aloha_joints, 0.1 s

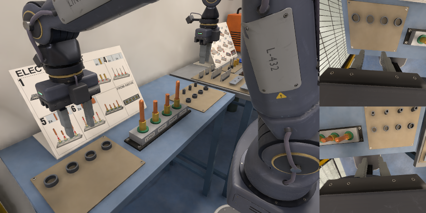R joints -25 18 -5 98 -18 73 27, 420 -134 224, 0 0 -100, 0 -100 0, 28. L joints 19 18 0 86 -20 71 -13, 448 411 184, 0 0 -100, 0 -100 0, 42. Torso joints 528. Base. Camera 73 574 448, 55 -67 -50, -77 -64 0
[0.328, 0.321, -0.004, 1.493, -0.351, 1.232, -0.228, 0.38, -0.432, 0.311, -0.079, 1.704, -0.314, 1.269, 0.471, 0.25, 0.528, 0.000, 0.000, 0.000]

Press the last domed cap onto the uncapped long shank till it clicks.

done
